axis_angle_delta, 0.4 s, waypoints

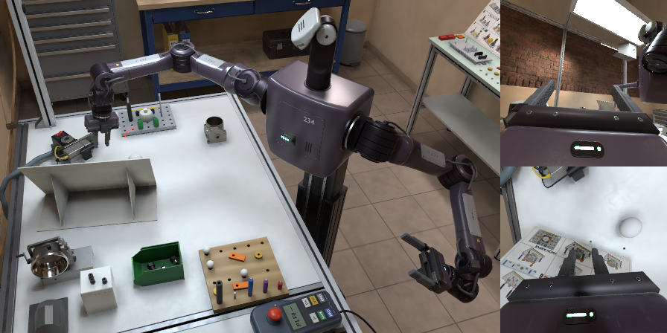R 375 -691 192, 14 -11 -98, -92 35 -17, 30. L 250 443 319, 45 -69 57, -84 -55 0, 110. Base. Camera 1140 567 1282, -61 -45 -65, -62 79 3

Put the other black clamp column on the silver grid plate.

right position: 6.1 6.9 9.7; rotation: -0.24 -0.97 -0.05 18.8; gripper: 3.4
left position: 0.0 0.1 0.0
base: 0.0 0.0 0.0
